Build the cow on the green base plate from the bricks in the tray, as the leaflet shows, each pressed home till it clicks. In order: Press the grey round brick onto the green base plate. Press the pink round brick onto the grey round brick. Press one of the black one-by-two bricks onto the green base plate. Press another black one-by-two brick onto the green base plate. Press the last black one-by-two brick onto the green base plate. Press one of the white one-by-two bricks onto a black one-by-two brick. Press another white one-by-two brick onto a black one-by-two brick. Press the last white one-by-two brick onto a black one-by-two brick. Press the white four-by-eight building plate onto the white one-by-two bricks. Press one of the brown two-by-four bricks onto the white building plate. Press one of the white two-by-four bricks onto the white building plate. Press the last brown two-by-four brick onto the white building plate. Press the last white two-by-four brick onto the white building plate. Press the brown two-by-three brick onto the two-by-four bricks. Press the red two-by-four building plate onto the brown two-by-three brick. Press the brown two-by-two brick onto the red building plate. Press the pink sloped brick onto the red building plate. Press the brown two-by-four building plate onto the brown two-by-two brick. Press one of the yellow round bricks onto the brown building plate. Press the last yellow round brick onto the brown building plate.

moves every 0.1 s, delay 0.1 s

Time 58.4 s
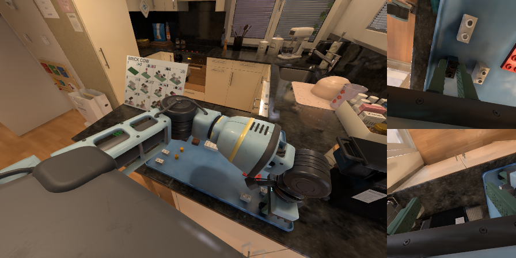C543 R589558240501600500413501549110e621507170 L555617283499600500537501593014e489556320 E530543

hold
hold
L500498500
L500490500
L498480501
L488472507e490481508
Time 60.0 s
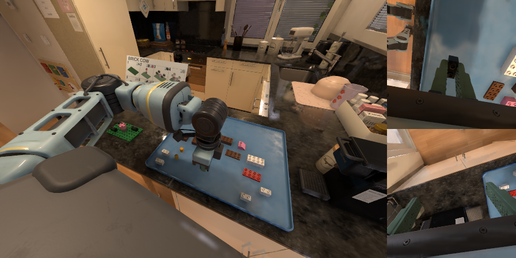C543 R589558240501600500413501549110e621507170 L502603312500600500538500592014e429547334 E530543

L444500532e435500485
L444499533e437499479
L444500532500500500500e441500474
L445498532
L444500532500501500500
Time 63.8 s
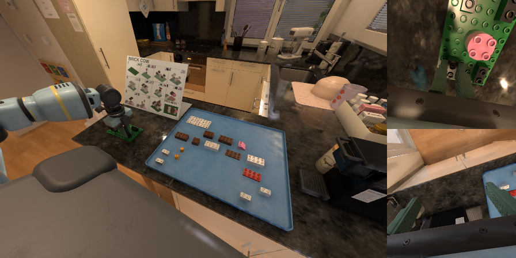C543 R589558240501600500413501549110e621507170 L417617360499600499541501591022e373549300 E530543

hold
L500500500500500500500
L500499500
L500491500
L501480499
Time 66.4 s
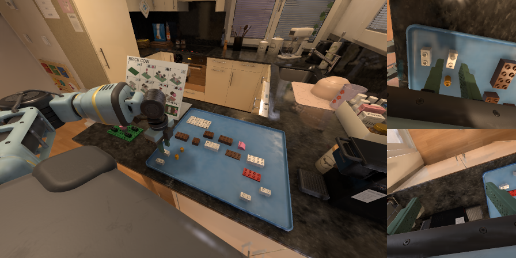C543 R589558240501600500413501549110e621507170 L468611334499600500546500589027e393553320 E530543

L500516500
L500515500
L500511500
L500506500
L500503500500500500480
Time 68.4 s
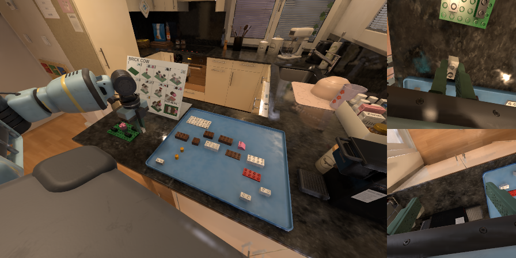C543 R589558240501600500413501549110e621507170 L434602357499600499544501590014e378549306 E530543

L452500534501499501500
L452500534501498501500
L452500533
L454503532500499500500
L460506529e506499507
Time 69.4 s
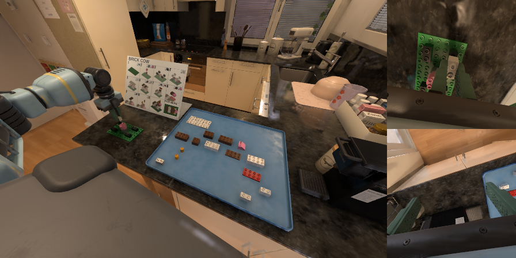C543 R589559240501600500413501549110e621507170 L400608381499600499542501591014e379550308 E530543

hold
hold
hold
L500503500
L499505501
L499505501
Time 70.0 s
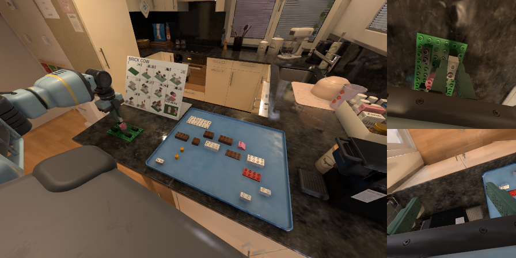C543 R589559240501600500413501549110e621507170 L399610381499600499541501591014e379550308 E530543

L500505500
L500506500
L500507500
L500507500
L500509499499500500500
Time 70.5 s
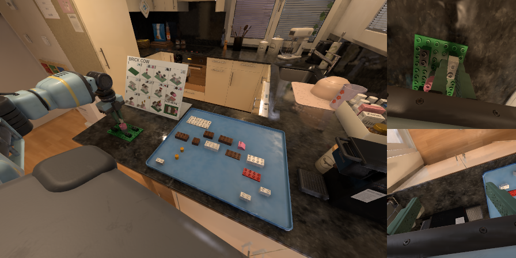C543 R589559240501600500413501549110e621507171 L399612382500600500541500591014e379551309 E530543

L500510499
hold
hold
L500505500
L500501500500500501500
L500499500
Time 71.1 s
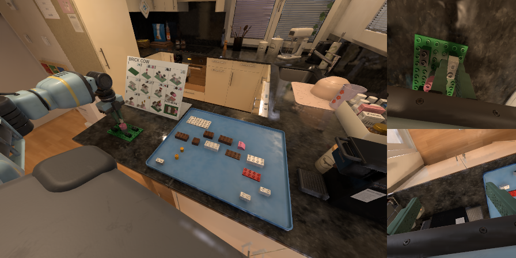C543 R589559240501600500413501549110e621507170 L399612381499600499541501591014e379551308 E530543

L500497500
hold
L500498499
hold
hold
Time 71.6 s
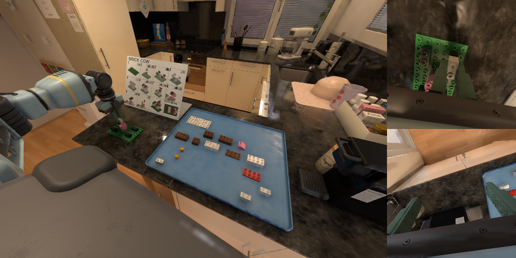C543 R589558240501600500413501549110e621507170 L399611381499600499541501591014e379551308 E530543

hold
L501501501
L501503501
L500505500
L500506499
L500507499
L500509499499500500500
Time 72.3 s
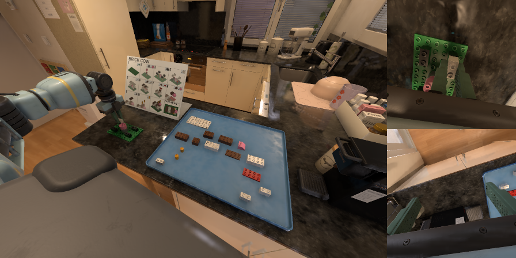C543 R589559240501600500413501549110e621507171 L400612381499600500541500591014e379551308 E530543

hold
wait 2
L500504500
L500502500
L500501500500500499500
L500500500500500499510
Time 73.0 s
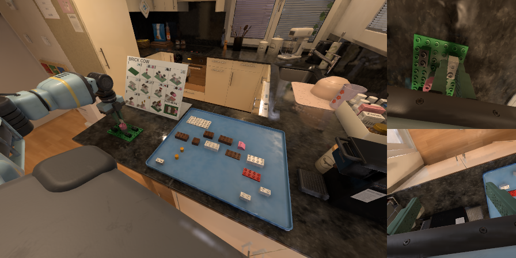C543 R589559240501600500413501549110e621507171 L400613381499600499541501591014e379551308 E530543

L500500500500500500508
hold
hold
L500499500
L500491500
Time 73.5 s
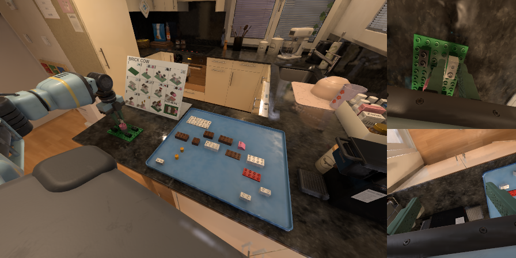C543 R589558240501600500413501549110e621507170 L400613381499600500541501591022e379551308 E530543

L502482498
L512477489
L524478478500500500505
L535485468500499499500
L541494461
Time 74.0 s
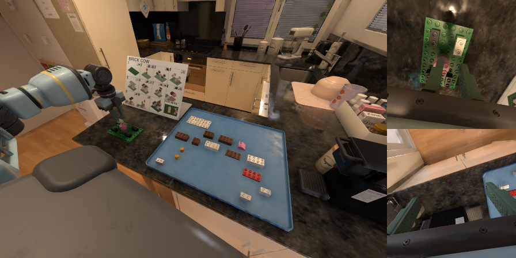C543 R589559240501600500413501549110e621507170 L409603373500600500541500591027e376549304 E530543

L544499459499499500500
L545501459499499500500
L545502459499498500500
L545501458
L545500458499499499500
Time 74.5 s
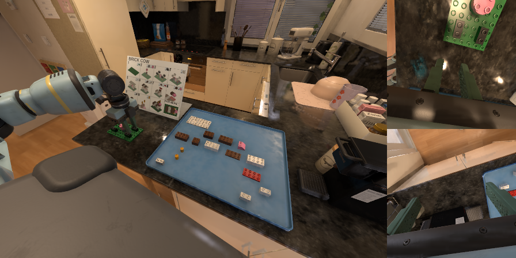C543 R589559240501600500413501549110e621507170 L433602350499600500538500592027e374549302 E530543

L546501458499499499500
L546502458e515500518
L544503459499499500500
L541505463500498500500
L535510467
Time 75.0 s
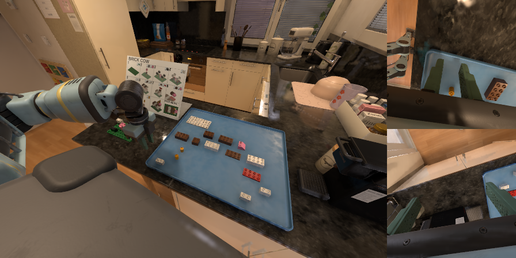C543 R589558240501600500413501549110e621507170 L457603329499600501536500593027e383550312 E530543

L523513479499499499500
L511514489
L504510496
L501504499
hold
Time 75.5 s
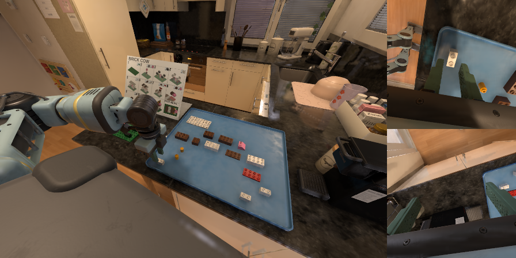C543 R589558240501600500413501549110e621507170 L464609322500600500535500594027e388552316 E530543

hold
L500506500500500501500
L500511500
L500515500
L500516501
L500514500
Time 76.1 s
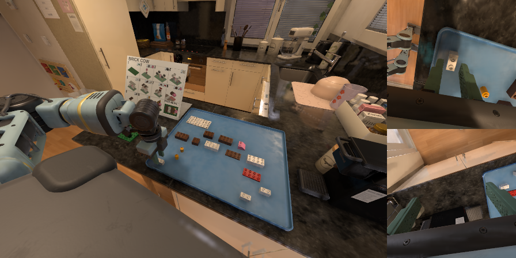C543 R589558240501600500413501549110e621507170 L464614322499600500535500594027e388554316 E530543

L500510500
L500507500
L500503500501500500480
L500501500
hold
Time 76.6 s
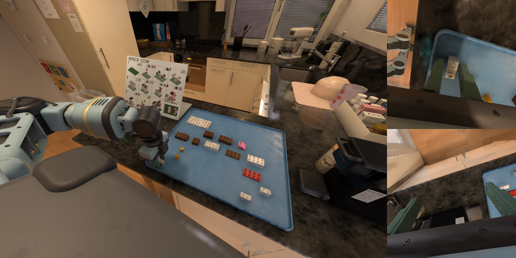C543 R589558240501600500413501549110e621507170 L464618322499600501535500594015e389555316 E530543

hold
L500499500
L500491500
L498482501
L492472506
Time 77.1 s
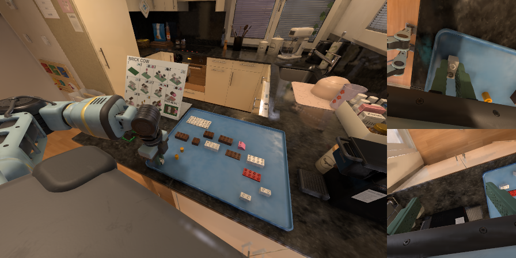C543 R589558240501600500413501549110e621507170 L464614323499600501535499594014e388554316 E530543

L483467512499501500500
L469475522
L457487530500501500500
L451494534
L451496535500501500500
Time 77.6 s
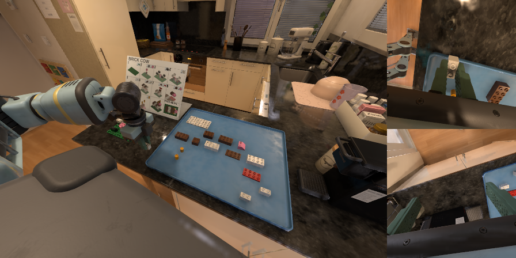C543 R589558240501600500413501549110e621507170 L446603335500600500537500593014e376549304 E530543

L451498534500502501500
L451499534501502501500
L452499534
L451500534501501500500
L451500534500502500500
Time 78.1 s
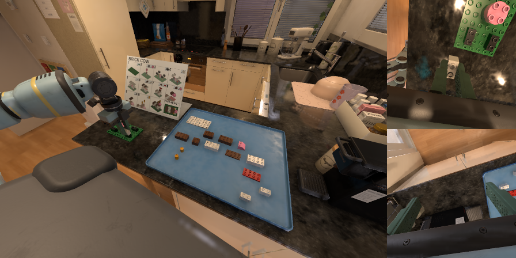C543 R589558240501600500413501549110e621507170 L419602353500600500539500592014e370547295 E530543

L452500534
L455503533501501501500
L460506529501501501500
L472512520
L485517511
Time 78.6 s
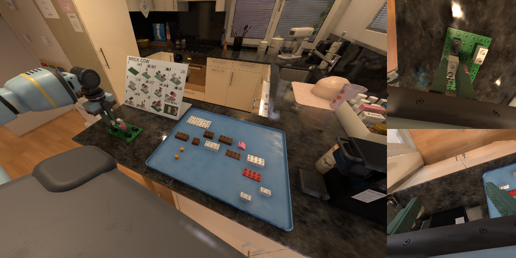C543 R589558240501600500413501549110e621507170 L396605369500600499541501591014e371547297 E530543

L495514504
L500507501
L501503500
L501502500
hold
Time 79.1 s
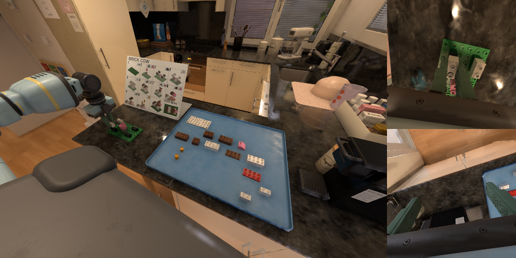C543 R589558240501600500413501549110e621507170 L395609370499600500541501591014e371548298 E530543

hold
L500500500
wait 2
L500502500500501500500
L500504500
L500505500
L500505500
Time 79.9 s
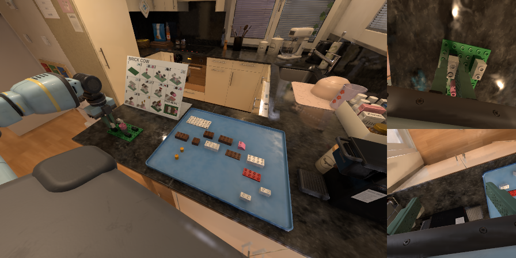C543 R589558240501600500413501549110e621507170 L395610370499600500542501591014e371548298 E530543

L500506500
L500507500
L500507500499500500500
L499508500
hold
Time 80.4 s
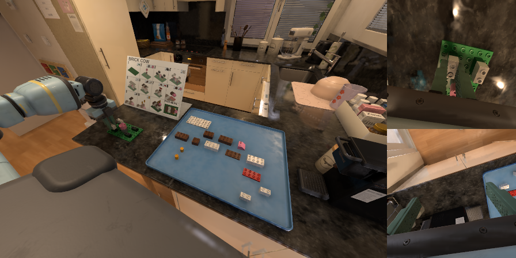C543 R589558240501600500413501549110e621507171 L395613370499600499542501591014e371549299 E530543

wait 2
L500504500
L500502500500500500500
L500501500
L500501500500500500510
L500500500500500500508
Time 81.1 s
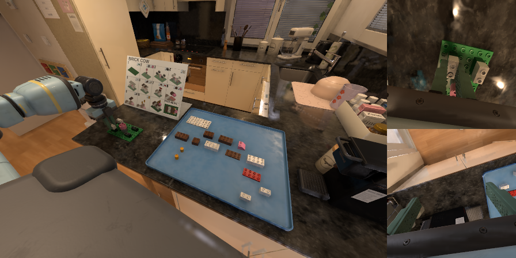C543 R589558240501600500413501549110e621507170 L395613370499600499542501591022e372548298 E530543

L500500500
hold
L500498500
L500490500
L503480498
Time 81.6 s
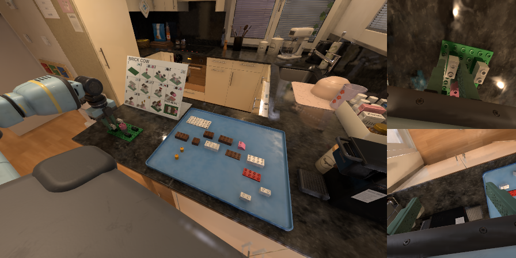C543 R589558240501600500413501549110e621507170 L395611370499600499542501591022e371548298 E530543

L518476490
L535478481500500500505
L548486474
L554495470
L557500468
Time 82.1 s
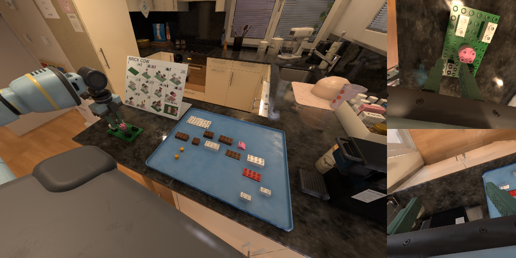C543 R589558240501600500413501549110e621507170 L414602359499600500542500591027e371547297 E530543

L558501468499500499500
L558500468
L558501468
L558501468e520507525
L558500468
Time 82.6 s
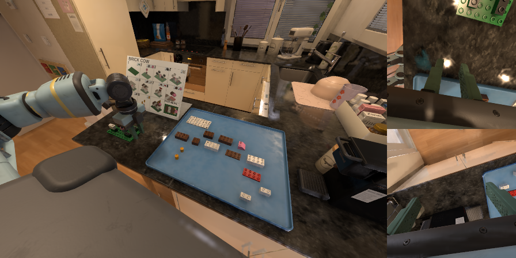C543 R589558240501600500413501549110e621507170 L446602342499600500542500591027e378551307 E530543

L557500468
L557501467
L557501468
L557500468e551509531
L557500468e558507529
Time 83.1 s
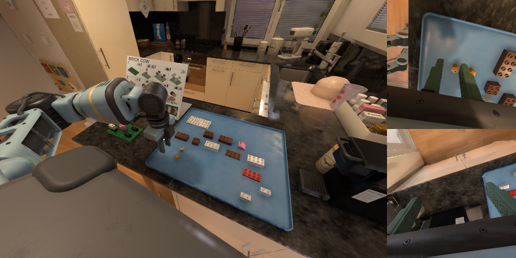C543 R589558240501600500413501549110e621507170 L477602325500600500542500591027e401556325 E530543

L557500468e563507525
L557501468
L557500468
L556501467499501500500
L556500467
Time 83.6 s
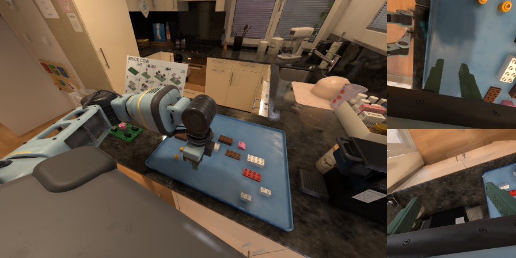C543 R589558240501600500413501549110e621507170 L508602308499600500542500591027e438560334 E530543

L557500468
L556501468e565498489
L552505470
L546509474
L531513482
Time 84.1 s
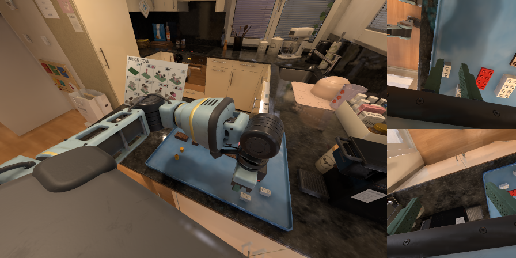C543 R589558240501600500413501549110e621507170 L537605292499600500542501591027e471561329 E530543

L516515491501500499500
L505511497
L501505500
hold
hold
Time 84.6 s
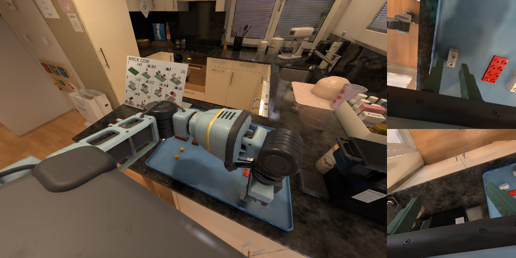C543 R589558240501600500413501549110e621507170 L542609290500600501542500591027e476563326 E530543

hold
L500504501
L500510501
L500514501500499501500
L500516501
L500514500500500500500
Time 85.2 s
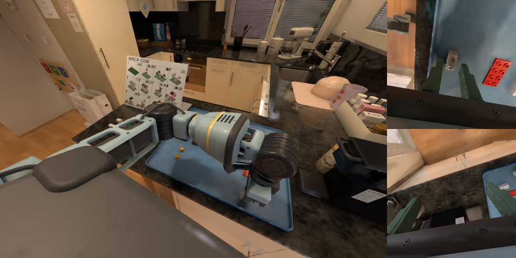C543 R589558240501600500413501549110e621507170 L542614290499600500542500591027e475566326 E530543

L499510500
L499506500
L500503500500500500480
hold
hold
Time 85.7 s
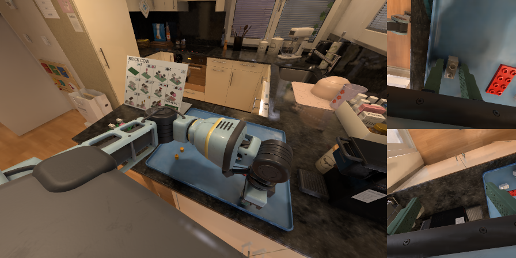C543 R589558240501600500413501549110e621507170 L542618290499600500542500591020e475568326 E530543

hold
L500498500
L500490500
L499481501
L490472507
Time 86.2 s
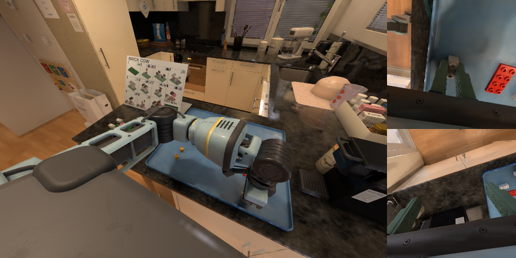C543 R589558240501600500413501549110e621507170 L542615290499600501542500591014e475566326 E530543

L478468515
L464477525e462486517
L454490532e447492517
L449497535e440497514
L449499536e437498509
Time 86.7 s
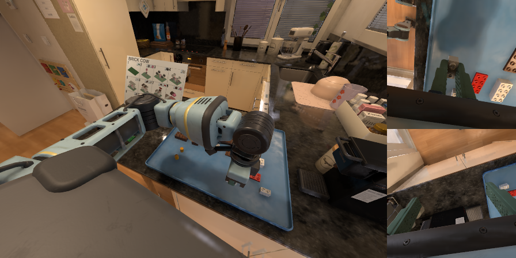C543 R589558240501600500413501549110e621507170 L524604302500600501542499591014e452560334 E530543

L449500535e437498504
L449498535e437496498
L448499536e438495493
L449499536500500500500e440494489
L449500536e443494485
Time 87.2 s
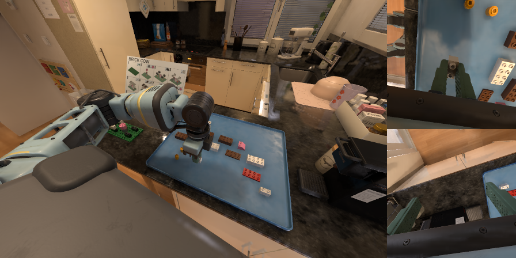C543 R589559240501600500413501549110e621508170 L496603321500600500542500591014e418558332 E530543

L449500536e447493481
L449499536
L448499536
L449499536
L449499535
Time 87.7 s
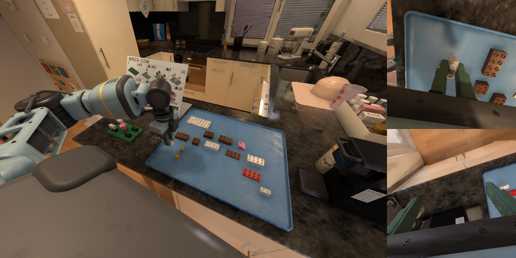C543 R589559240501600500413501549110e621507170 L467603340500600500542500591014e392554319 E530543

L449500535
L449499536
L448499536
L449500535
L451501534
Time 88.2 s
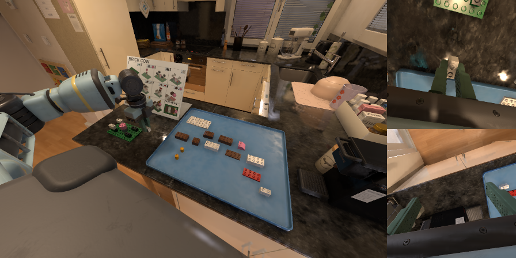C543 R589559240501600500413501549110e621507170 L439602359499600499542501591014e381552309 E530543

L456504530
L469511521
L483517512
L493514505
L499508501
